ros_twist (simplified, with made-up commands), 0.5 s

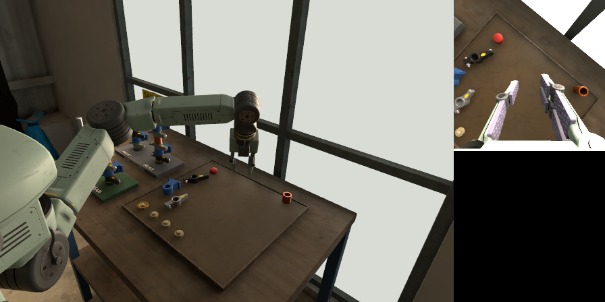R 784 -236 951, 32 12 -94, 34 -94 -1, 41. Base. Camera 0 -486 1443, 82 32 -47, 37 -93 2

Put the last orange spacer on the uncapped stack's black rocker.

twist: {linear: {x: 0.055, y: -0.246, z: -0.068}, angular: {x: 0.04, y: -0.17, z: -0.30}}
gripper: {position: 0.041}
cmd_vel: {linear: {x: 0.000, y: 0.000}, angular: {z: 0.000}}
